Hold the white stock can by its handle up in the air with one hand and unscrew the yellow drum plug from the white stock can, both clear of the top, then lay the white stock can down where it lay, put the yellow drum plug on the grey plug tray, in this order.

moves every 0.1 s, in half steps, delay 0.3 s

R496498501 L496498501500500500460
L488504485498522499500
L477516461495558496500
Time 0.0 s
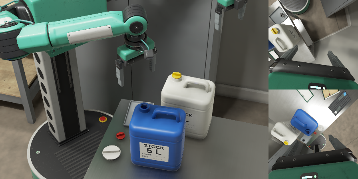C542 R492736525500600500418500443110e400696523 L582746609499600500583501556110e564705700

L467524440491584495500e506498464
L462526432488594498500e507502460
L460528431487598500500e509508455
L460528431487598500500e508508450
L457528433489598502500e507508441
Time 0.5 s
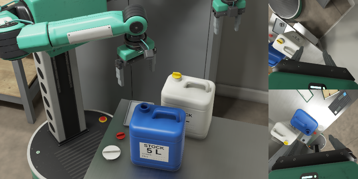C542 R492736525500600500418500443110e400696523 L576751598499600494600501504070e565705694

L455528434489600507500e507512435
L457528435491600508500e505516428
L459528435493598508500e502518418
L458528437494598511500e499520409
L457526439496598511500e494520401
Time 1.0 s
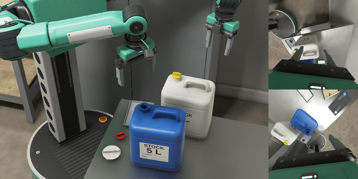C542 R492736525500600500418500443110e400696523 L565760579486599490563501422070e567708679

L458526443498596512500e487522394
L461526447501590511500e480522396
L473516461500564506500
L486506485499528502500
L496498501
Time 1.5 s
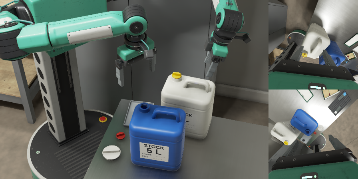C542 R492736525500600500418500443110e400696523 L555768563472596507478501402070e565713653

hold
hold
R498500499 L498498499500500500500
L496504499500500500490
L496522501
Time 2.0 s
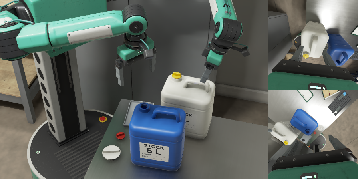C542 R492736525500600500418500443110e400695523 L554769561472596510466500406070e564714649

L496542501
L496552501
L496550499e499516489
L497538501e499512489
L497520501
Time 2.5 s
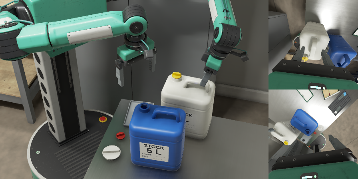C542 R492736525500600500418500443110e400696523 L553777560472596510466500406060e564718649

L497508501
hold
hold
L497498501500500500460
L497498501500500500460
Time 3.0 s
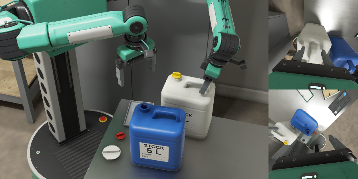C542 R492736525500600500418500443110e400695523 L553783560472596510466500406060e565719649

L497498501501500498460
L496498501501500498463
hold
hold
hold
hold
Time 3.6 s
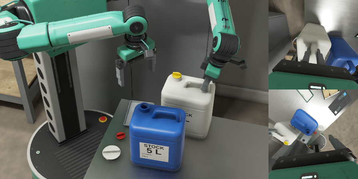C542 R492736525500600500418500443110e400695523 L553783560473596510466500406022e565719649

hold
L497496501500500500500
L496496501
L495496503
hold
L496496501
L496496501
hold
L497486501
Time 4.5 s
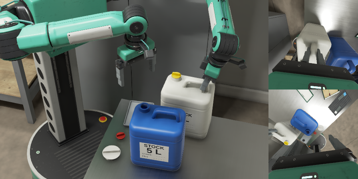C542 R492736525500600500418500443110e400695523 L553783560473596510466500406022e565719649

R496498501500500500460 L497474501
R497504520500494500460 L496452501
R498512548500486500460 L495428503
R502522577500480500474 L478422507e492466499
R503528596501474498500 L455432514e492464504
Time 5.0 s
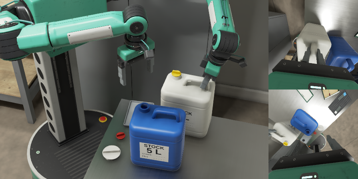C542 R492736526500600500419500442074e400696523 L553778560473596510466500406022e564718649

R505530605501470498500 L432454519
R504530607500468500500 L416478522
R506532608502468501500 L409494524
R506534608502470501500e543508517 L409498524e497492501
R506534608500470500500e546504520 L415498522e496490499
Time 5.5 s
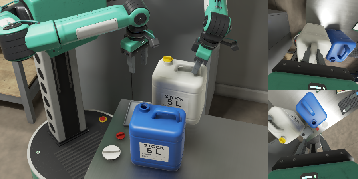C542 R494744551500600499436500424048e405697524 L540764564473596510466500406022e564710652

R504530607500468500500e549508523 L423498520e496492494
R503528598502472501500e547512522 L447498514
R502524581503478499500 L477498507
R501514553501484498500
R499506523
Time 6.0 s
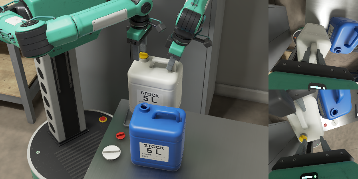C542 R496753579500600500460499409048e417699530 L520764569473596510466500406022e563708653

hold
hold
hold
hold
L497496501
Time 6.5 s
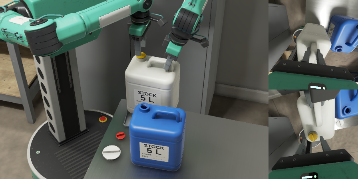C542 R496756586500600500466500406048e421699532 L519764569473596510466500406022e563708653

R496496501
hold
hold
R496500501500500500476
R497512501
R499522502
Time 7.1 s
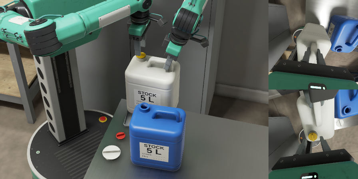C542 R496755586500600500466500406048e421699532 L520764569473596510466500406022e563708653

R499524502
R498516499500498500500
R496508501
hold
R497498501
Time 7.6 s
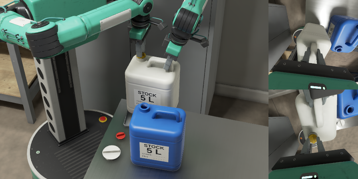C542 R496760586500600500467500406024e422702532 L520764569473596510466500406022e563708653

R497498501500500500476
hold
hold
hold
hold
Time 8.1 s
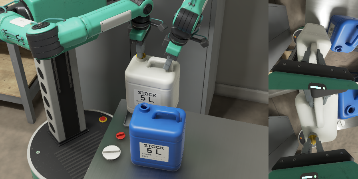C542 R496761586500600500467500406004e422702532 L520764569473596510466500406022e563708653

hold
R498496499500478500500
R498494499500454500500
R497494501501430498500e504518495
R496496501501418498540
R496496501501444498500
R497498501500478500500
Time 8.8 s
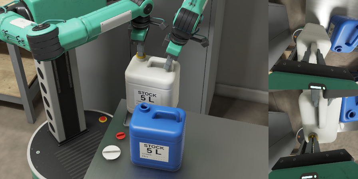C542 R496760586499600500489500401004e422704531 L520764569472596510467500406022e563708653

hold
hold
hold
hold
hold
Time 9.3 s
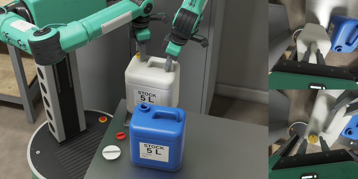C542 R496760586499600500522500402044e423706530 L520764569473596510466500406022e563708653

R496498501500550500500
R496498501500600500500e494472506
R497498501498618499500
R497498501498620499500
R497498501500620500500e490468509
R496498499500620500500
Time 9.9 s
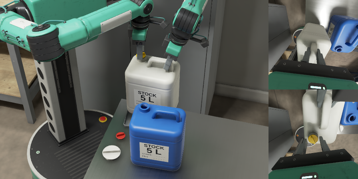C542 R496760586500600500464500407044e422701532 L520764569473596510466500406022e563708653

R496498501500620500500e492462516
R497498501500618500500
R497498501500618500500
R497498501500620500500e494458523
R496498501498620499500
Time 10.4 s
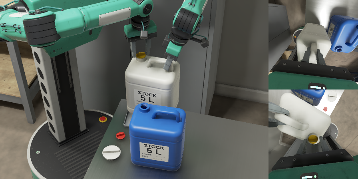C542 R496760586500600500400500492044e420691536 L520764569473596510466500406022e563708653

R496498501498618499488
R497498501500618500500e497458533
R498498499500610500462
R496498501498570499500
R496498501
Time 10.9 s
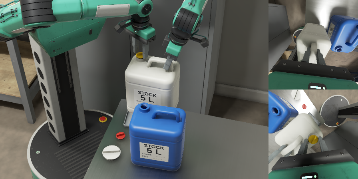C542 R496760586500600500450500586032e418679544 L520764569473596510466500406022e563708653

hold
R496498499500492500500
R497496501500450500500
R497494501501404498500e505542466
R496496499501384498500
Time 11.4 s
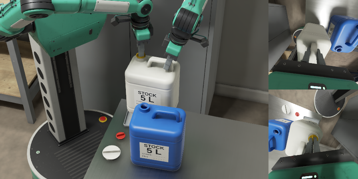C542 R496760586500600500476500597004e418675547 L519764569473596510466500406022e563708653

R496496499500382500500
R497498501502382501500e508548471
R497498501502382501500
R497496501500380500500
R497496501501380498500e508546477
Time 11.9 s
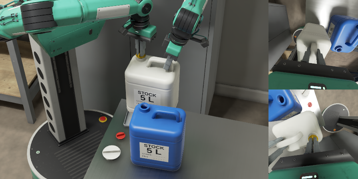C542 R496760586500600500405500531004e419687538 L520764569472595511466501406022e563708653

R496498501503382499500
R496498501502382501500
R496498501500380500500e509540486
R497498501500380500500
R497498501500380500500
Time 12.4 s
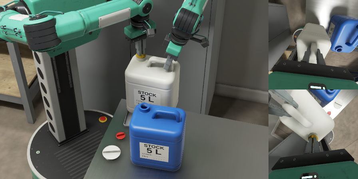C542 R496760586500600500430500428004e421699532 L519764569472595511466501406022e563708653

R497498501501388503540e509532492
R496498501499432502500
R495498503500476500500
hold
hold
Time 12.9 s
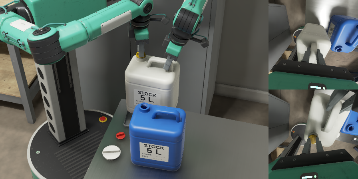C542 R496760586500600500520500402040e423706530 L520764569473596510466500406022e563708653

hold
R498498499500550500500
R497498501500600500500
R497498501500618500500e494468511
R497500501500618500500
R496498501500620500500
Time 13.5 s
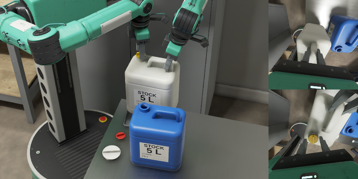C542 R496760586500600500496500400044e422704531 L520764569473596510466500406022e563708653

R496498501500620500500e495464515
R497498501500620500500
R497498501500618500500e496462518
R496498501500618500500
R496498501500620500500e494458523
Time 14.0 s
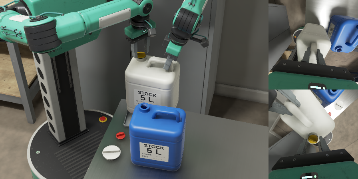C542 R496760586500600500408500460044e420694535 L520764569473596510466500406022e563708653

R497500501500620500500
R497498501500618500488
R496498501500618500500e497456535
R496498499500610500460
R497498501498570499460
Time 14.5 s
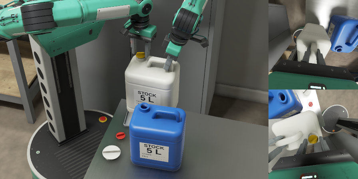C542 R496760587500600500424500565044e419682541 L520764569473596510466500406022e563708653

R497498501498524499460
R496498499500504500500
R496498499500500500466
hold
hold
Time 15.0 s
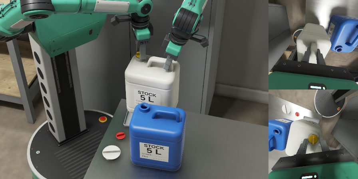C542 R496760586500600500478500598023e418675547 L520764569473596510466500406022e563708653

hold
R497498501500492500500
R497496501500450500500
R498494499501406498500
R496496499503386499500e504546463
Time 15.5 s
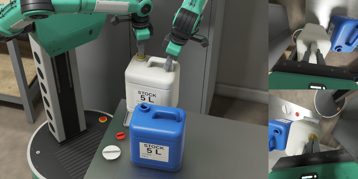C542 R496760586500600500476500597004e418676547 L520764569473596510466500406022e563708653

R496498499500382500500
R497496501500380500500
R497496503500380500500
R497498501500380500500e508544477
R496498501502382501500
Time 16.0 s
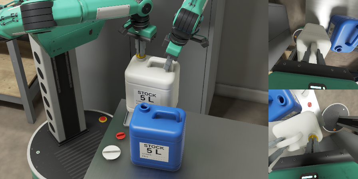C542 R496760586500600500405500531004e419687538 L519764569472596510466500406022e563708653

R496498501502382501500
R497498501500380500500e508542484
R497498501500380500500
R497496501500380500500
R496498501500382500500e508534490
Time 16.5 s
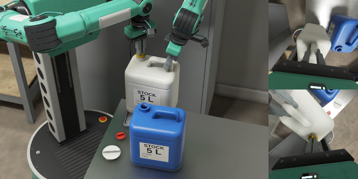C542 R496760586500600500431500428004e421699533 L520764569472596510466500406022e563708653

R496498501502390501540
R497498501500430500500
R497498501500474500500
hold
hold
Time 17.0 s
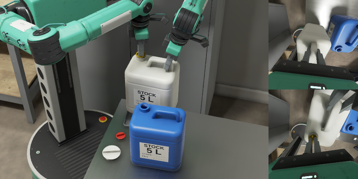C542 R496760586500600500520500402029e423707530 L520764569473596510466500406022e563708653

hold
R496498501500550500500
R496498501500600500500e495470509
R496498501500618500500
R497498501500620500500
R497500501500620500500e496466513
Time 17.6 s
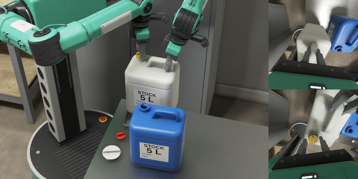C542 R496760586500600500497500400044e422704531 L520764569473596510466500406022e563708653

R498498499500618500500
R496498501500618500500
R496498501500620500500e494462517
R496498501500620500500
R497498501500620500500
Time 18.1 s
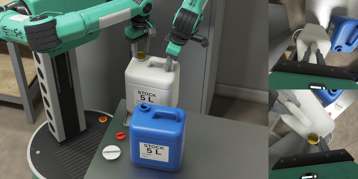C542 R497760586500600500409500459044e420694534 L520764569473596510466500406022e563708653

R497498501500618500500e497458528
R497498501500618500488
R497498501500620500500
R496498501500610500460e497460533
R496498501500568500468
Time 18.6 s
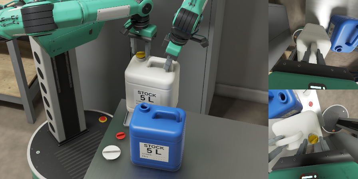C542 R496760586500600500424500565044e418682541 L520764569473596510466500406022e563708653

R497498501500526500500
hold
R496498499498492499500
R496496501498448499500
R497494501500404500500
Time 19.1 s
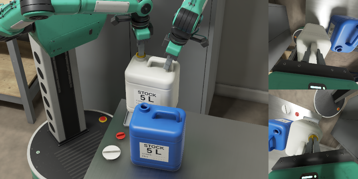C542 R496760587500600500479500598004e418676546 L520764569473596510466500406022e563708653

R497496501503384499500e507550462
R498498499503382499500
R497498501500382500500
R497496503500380500500e508546475
R497496503501380498500
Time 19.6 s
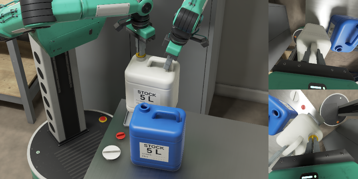C542 R496759586500600500421500561004e419685539 L520764569472596510466500406022e563708653

R497496501501382498500
R496498499500382500500e508542482
R496498499500380500500
R497498501500380500500
R497498503500380500500e510536491
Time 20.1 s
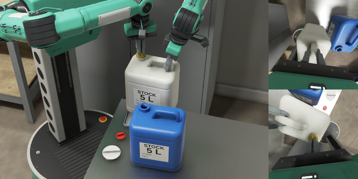C542 R496759586500600500411500455004e421697533 L520764569472596510466500406022e563708653

R497496501500380500500
R496496501500388500540
R496498501500432500500
R497498501500476500500
hold
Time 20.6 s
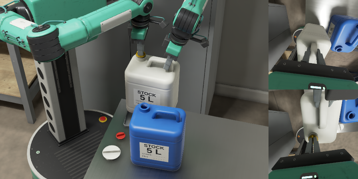C542 R496759586500600500502500400004e423707530 L520764569472595510466500406022e563708653

hold
R496500501
hold
hold
hold
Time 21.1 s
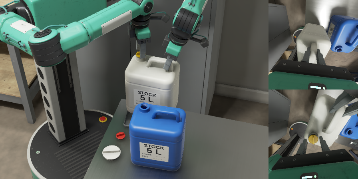C542 R496759586500600500522500402044e423708530 L520764569473596510466500406022e563708653

R497498501500550500500e495486503
R497498501500600500500
R497498501500618500500
R496498501500618500500e492466510
R496498501498620499500
R496498501498620499500
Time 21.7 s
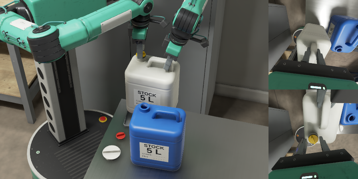C542 R497759586500600500464500407044e422703531 L520764569473596510466500406022e563708653

R497498501500618500500e494466513
R498498499500618500500
R497498501500620500500e494460519
R496500501500620500500
R496498501500618500500e494458525
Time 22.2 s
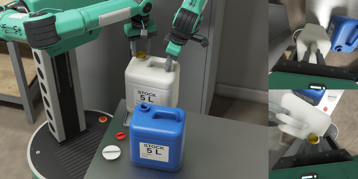C542 R496759586500600500400500492044e420692535 L520764569473596510466500406022e563708653

R497498501500618500488
R497498501498620499500
R496498501498612499462e496460530
R496498501500570500500
hold
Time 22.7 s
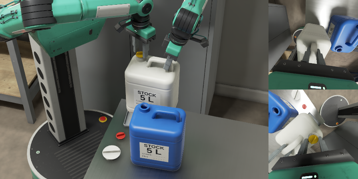C542 R496760586500600500450500586032e418680543 L520764569473596510466500406022e563708653

hold
R498498499499492497500
R497496501501450498500
R497494501500406500500e506538470
R496496499500384500500
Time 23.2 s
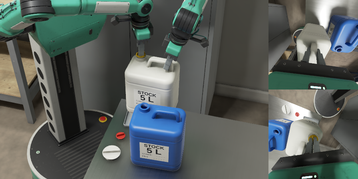C542 R496760586500600500476500597004e418677545 L520764569473596510466500406022e563708653

R498496499501382498500
R497498501501382498500e505546472
R497498501500380500500
R497496503500380500500
R497496501500380500500e507544479
